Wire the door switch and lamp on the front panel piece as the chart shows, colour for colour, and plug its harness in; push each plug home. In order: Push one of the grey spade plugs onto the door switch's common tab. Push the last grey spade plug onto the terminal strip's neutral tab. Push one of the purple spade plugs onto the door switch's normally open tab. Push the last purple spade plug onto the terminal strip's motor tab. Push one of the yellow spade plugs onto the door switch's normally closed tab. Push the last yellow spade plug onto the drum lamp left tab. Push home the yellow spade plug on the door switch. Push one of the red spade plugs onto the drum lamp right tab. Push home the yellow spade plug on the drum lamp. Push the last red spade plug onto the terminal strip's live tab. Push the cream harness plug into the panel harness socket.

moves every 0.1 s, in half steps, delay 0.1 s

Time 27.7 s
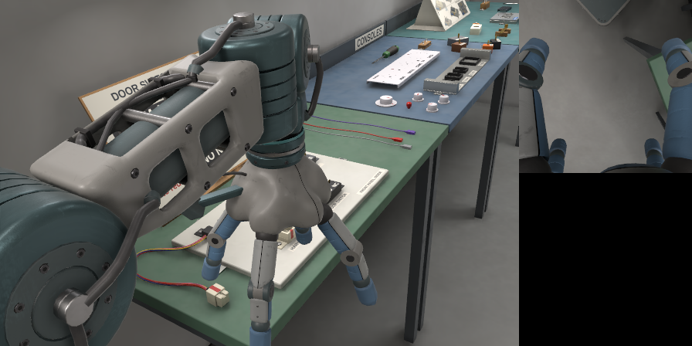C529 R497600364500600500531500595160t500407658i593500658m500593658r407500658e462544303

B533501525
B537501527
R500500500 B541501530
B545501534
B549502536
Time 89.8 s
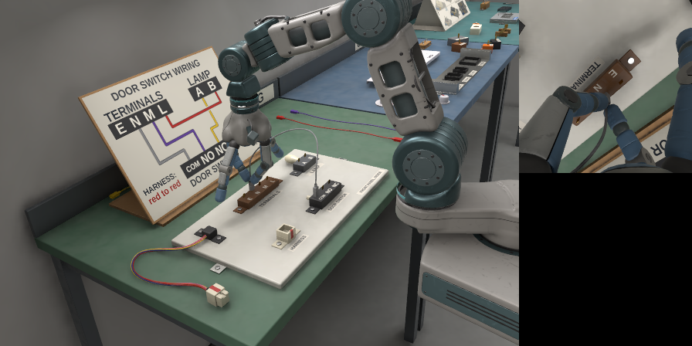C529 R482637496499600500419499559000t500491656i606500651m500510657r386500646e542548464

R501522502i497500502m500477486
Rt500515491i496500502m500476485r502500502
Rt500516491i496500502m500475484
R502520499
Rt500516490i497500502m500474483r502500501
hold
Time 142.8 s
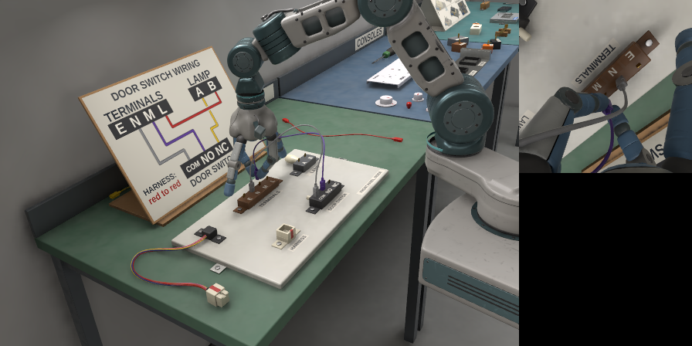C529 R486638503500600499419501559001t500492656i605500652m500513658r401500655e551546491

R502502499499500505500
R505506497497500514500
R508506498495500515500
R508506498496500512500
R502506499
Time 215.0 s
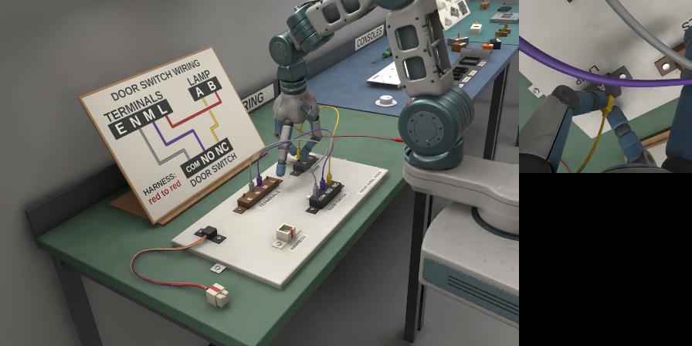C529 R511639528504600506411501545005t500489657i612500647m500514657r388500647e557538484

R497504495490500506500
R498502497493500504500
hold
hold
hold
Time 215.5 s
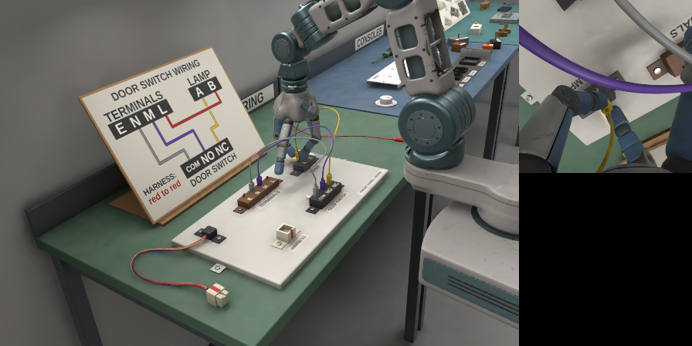C529 R510639527501600499411501545005t500489657i612500647m500514657r388500647e558538487

hold
hold
hold
Rt500503498i501500500m500494497r499500500
Rt500509496i500500501m500486493r501500501
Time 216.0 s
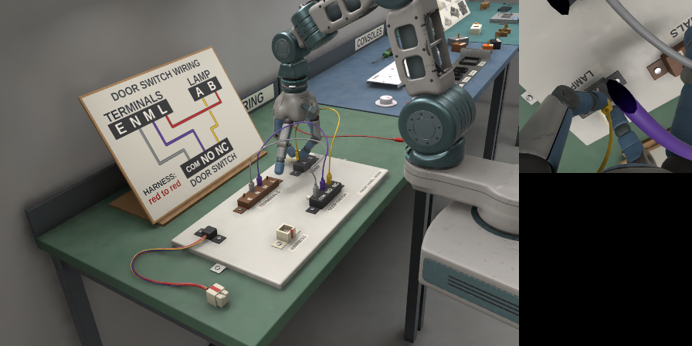C529 R510639527500600499411501545005t500489657i612500647m500514657r388500647e558538487

R500498500t500514491i496500503m500478486r504500503
R501496502500502500500t500516490i494500504m500476484r507500505
R500492507500518500500i496500503m500476484r507500505
R497490511500530500500i495500503r507500504
R498494508500524500500i496500503r504500502
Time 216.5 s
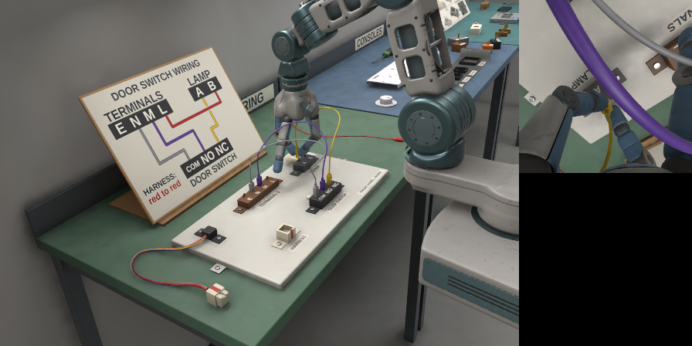C529 R510638528501600499415501553002t500491656i608500651m500512656r394500652e558538487

Ri498500501
Ri499500501r504500502
Ri502500498r505500502
Ri504500498
R500500500498500501500
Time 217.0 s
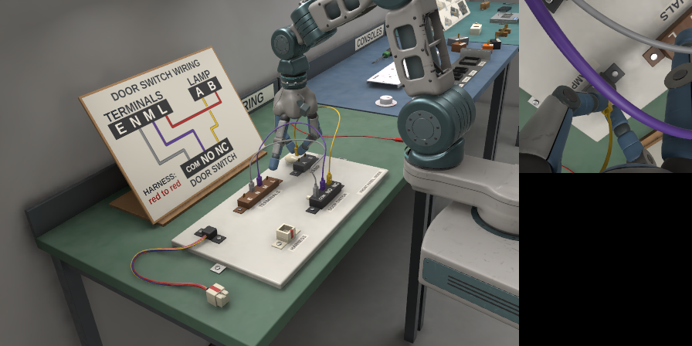C529 R510638529500600499419501559002t500491656i606500652m500512656r400500655e557538487

R502502499494500506500
R504506500491500508500
R505508501489500509500
R503508501490500506500
R502504499493500504500
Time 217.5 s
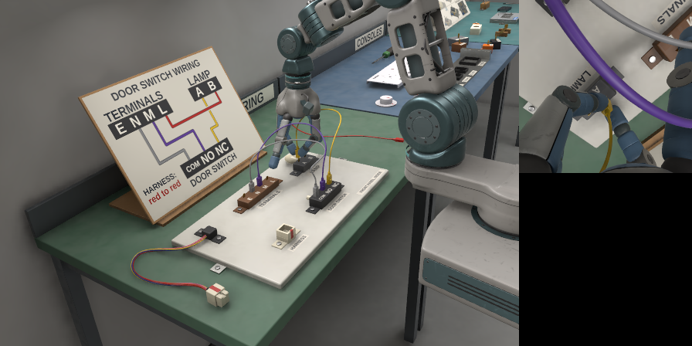C529 R511639528495600493419500559002t500491656i609500650m500512656r402500655e559538489

R502504499
R502508499
R500516500
R500520500
R500518500
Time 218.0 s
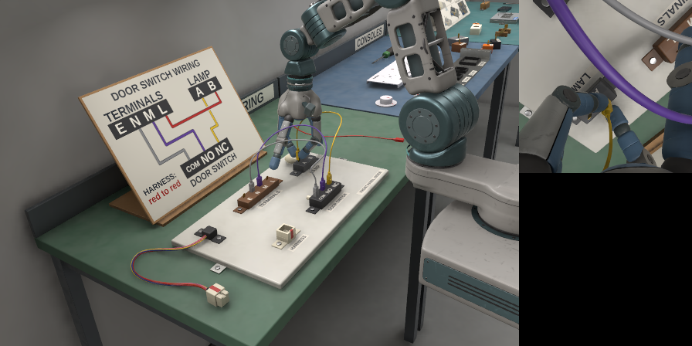C529 R511640528494599491419500559001t500491655i609500650m500512656r402500655e559539491

hold
hold
hold
R499506498t500510495m500482490r501500501
R499502498t500507497m500487493
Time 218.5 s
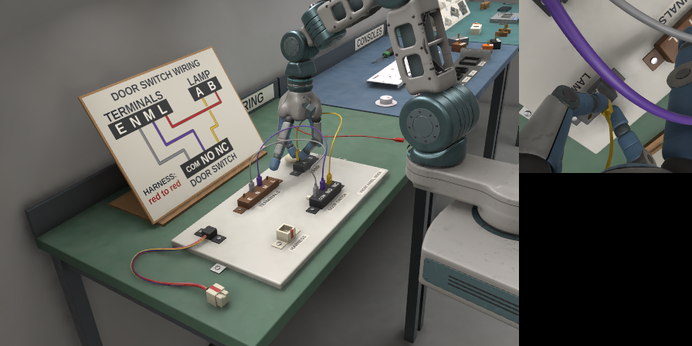C529 R511641528494599491419500559001t500492655i609500650m500512656r402500655e559539491

R499502498t500504499m500491496
Rt500503499m500493497
Rt500502499i501500499m500495498r498500499
Rt500502499i503500498m500496498r494500497
Rt500501500i505500496m500497499r491500495
Ri506500495m500498499r489500494
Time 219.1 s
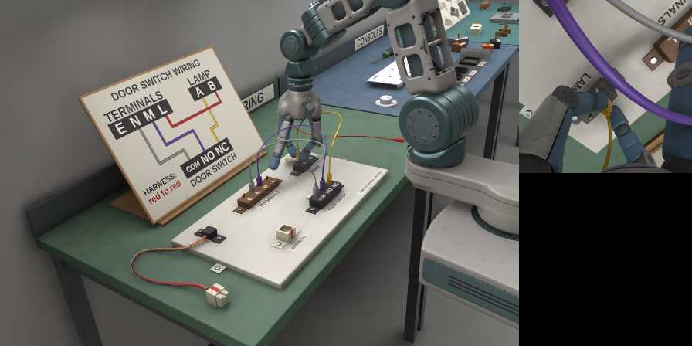C529 R511640528494599491419500559004t500490656i611500649m500513657r400500655e559539491

Rt500501500i506500495r490500494
Rt500501500i505500496m500499500r491500494
R499502498i504500497r493500495
Ri503500497r494500496
R499502498r495500496
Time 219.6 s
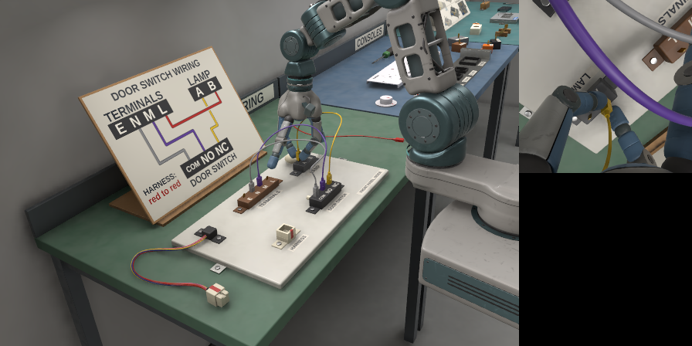C529 R511641528494599491419501559005t500489657i618500644m500514657r387500647e559539491

Ri502500498r496500497
R499500498i502500498
R499498498502500499500
R499494498503500498500r499500499
R499490498505500497500i499500501r499500499
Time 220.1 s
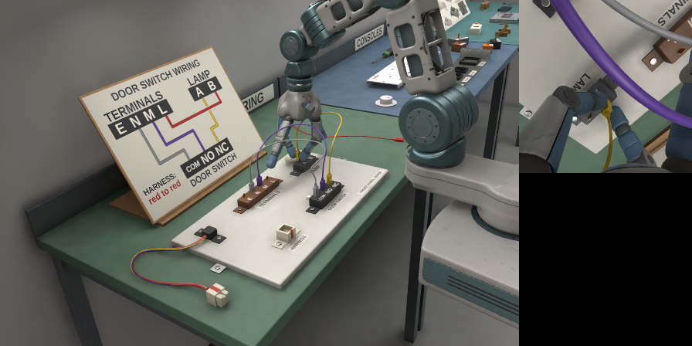C529 R511640528494599491419501559005t500490657i621500641m500514657r382500643e559539491

R500486500507500496500
R500482500509500495500i499500501r499500499
R500482500508500493500i501500499
R500484500508500493500
R500490500
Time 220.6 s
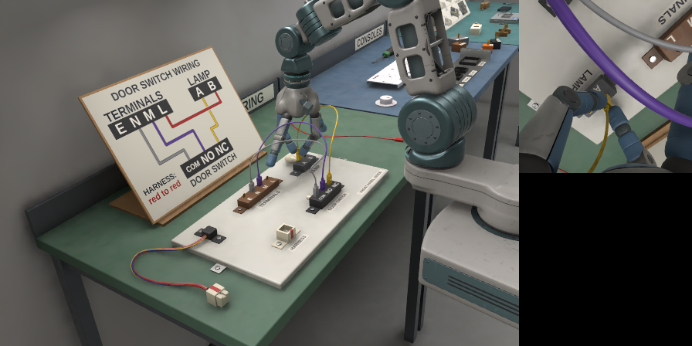C529 R511637528498600497419500559005t500490657i620500642m500514658r381500642e559538487

R500496500503500498500i501500499
hold
R500500500
Rt500502499m500497498r499500500
Rt500507496i499500501m500489494r502500502
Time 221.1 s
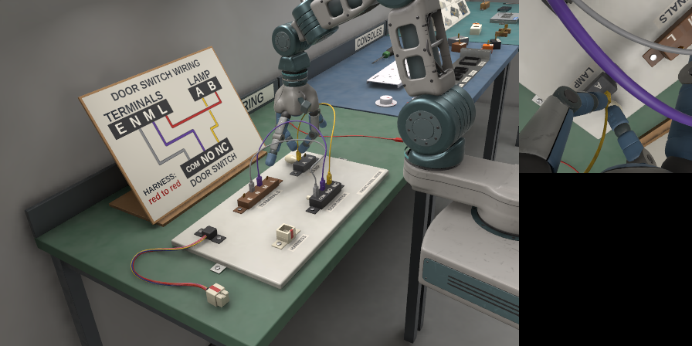C529 R511636528500600500419500559003t500490657i621500641m500513657r380500642e559538485

Rt500513492i497500503m500480488r506500505
Rt500512493i494500505r507500505
R499500498t500507496m500488494r507500505
Rt500503498m500494497r505500504
R500500500t500503499m500495498r505500503
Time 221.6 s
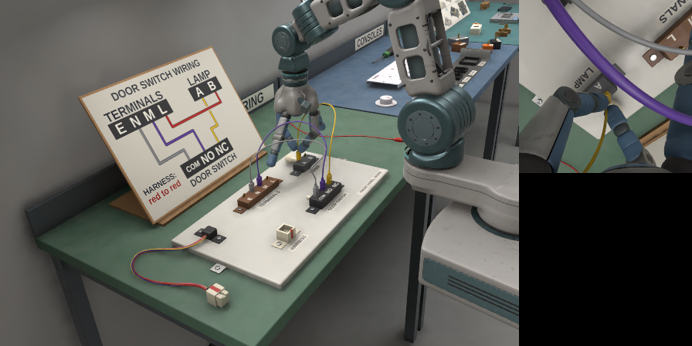C529 R511636528500600500419500559001t500491656i616500645m500511656r388500648e559538485

Rr503500502
Rr499500499
Rr501500500
Rm500494497
R500502500r501500501
R500508500
R501514497
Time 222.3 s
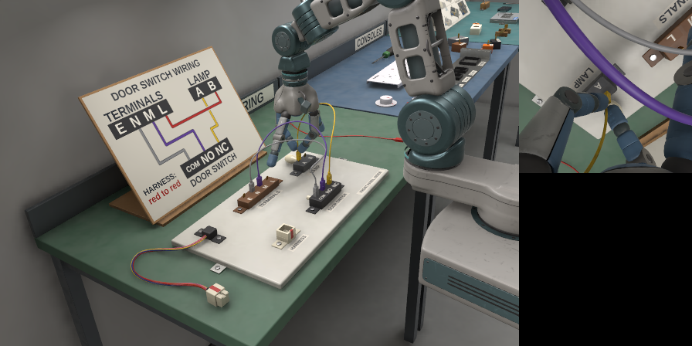C529 R511636528500600500419500559001t500492657i616500645m500511656r391500649e559538485

R501514497t500504498m500493497
Rt500505497m500492496
Rm500491496
Rt500506497m500490495r500500499
R500510500t500507496m500489494
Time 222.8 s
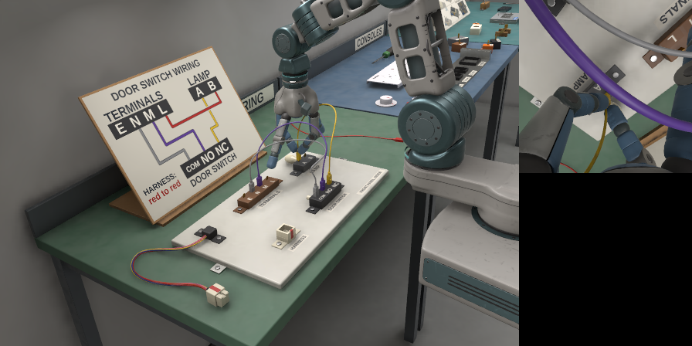C529 R511637528500600500419500559000t500492656i616500645m500511656r391500650e558538486

R500512500t500508496m500487493r501500500
R502516499i499500501m500486493r501500501
Rt500509495m500485492r502500501
hold
Rt500510494i499500501m500483490r503500502
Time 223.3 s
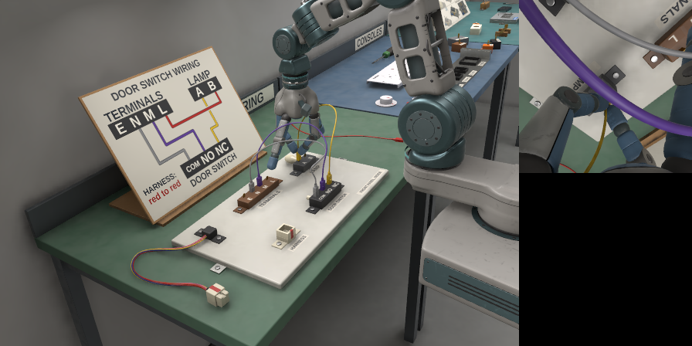C529 R511637528500600500419500559000t500492656i615500646m500511656r392500650e558538486

hold
Rt500512494i498500501m500481489r503500502
R503516501t500512493i498500501m500480488r503500502
R503520501t500513492i498500502m500479487r504500502
Rt500514492i494500504m500478486r504500502
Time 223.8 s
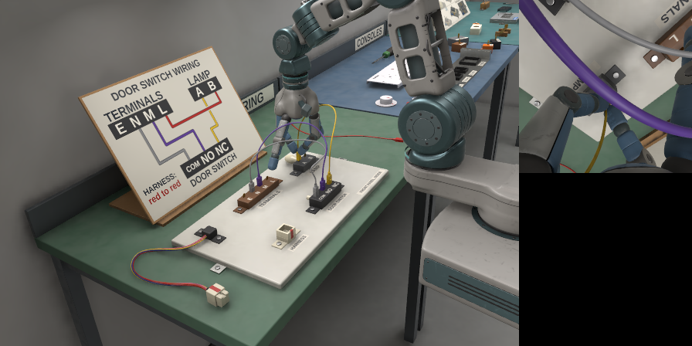C529 R511637528500600501419499559000t500493655i612500648m500511656r396500653e558538486

Rt500514492i493500504m500477485r504500502
Ri496500503m500476485r504500502
Rt500514492i496500502
R501518497i495500502r503500501
R501520495i498500501
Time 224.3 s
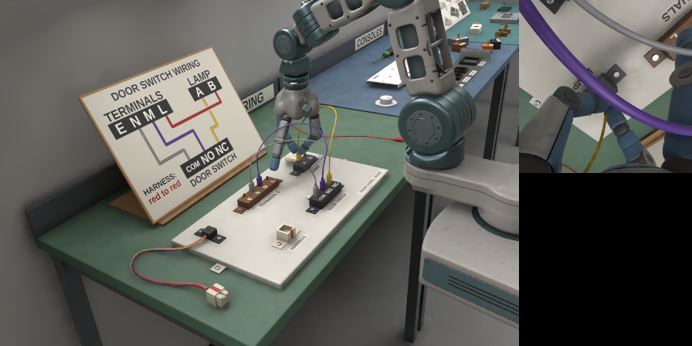C529 R511638528500600501419499559000t500493655i606500652m500511656r401500655e558538486

R500524493i496500502
Ri495500503
Ri496500502
hold
hold
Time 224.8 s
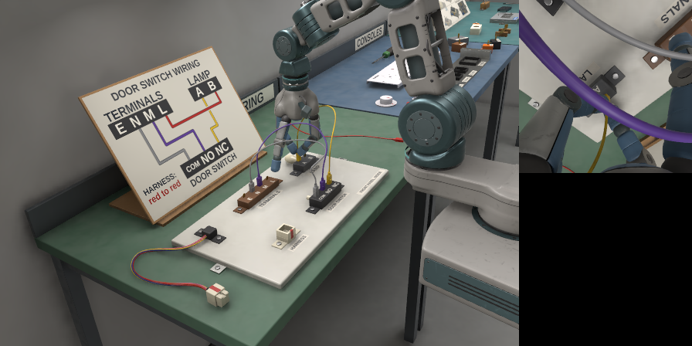C529 R511638528499600501419499559000t500493655i600500655m500511656r403500655e558538486

Ri498500501
R503524498
R506528499
R506530499
hold
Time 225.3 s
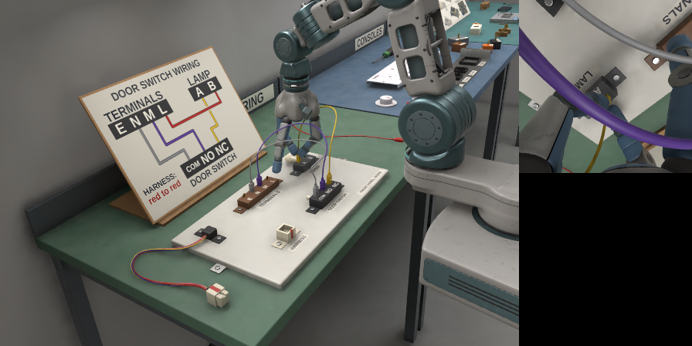C529 R511639528499600501419499559000t500493655i598500656m500511656r403500655e558538486

hold
R504524500
R504526500
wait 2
R503512501
R500500500
R500496500
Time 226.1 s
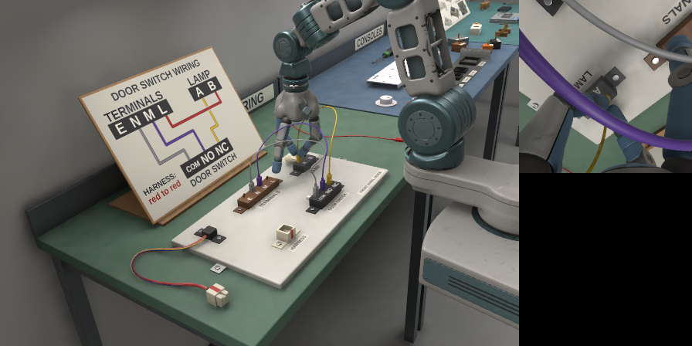C529 R511638528500600500419500559000t500493655i598500656m500511656r403500655e558538486

R500496500
R501498502t500513493i499500500m500479487r500500501
R501502502t500511494m500482489r501500501
Rt500512493m500480488
Rt500514491m500477485
Rt500515491m500476484
hold
Ri501500500r499500499
Rt500508494i508500496m500483489r492500496
Rt500497499i518500490m500497497r485500492
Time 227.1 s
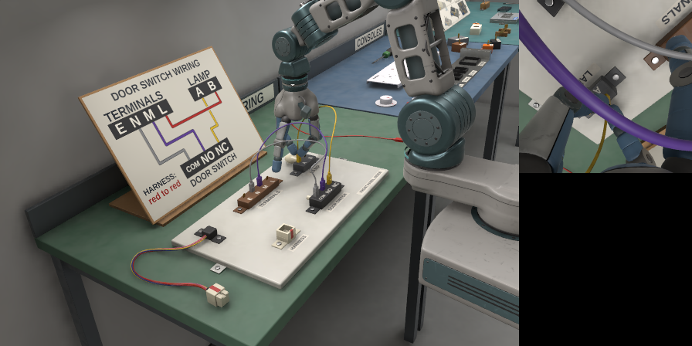C529 R511638528500600500419500559000t500493656i597500656m500511656r403500656e558538486

Rt500489502i520500487m500507501r476500485
R502502499t500488502i518500487m500509501r480500486
Rt500490502i513500489m500510502r488500490
Rt500496500i507500494m500505501r493500494
Ri504500496
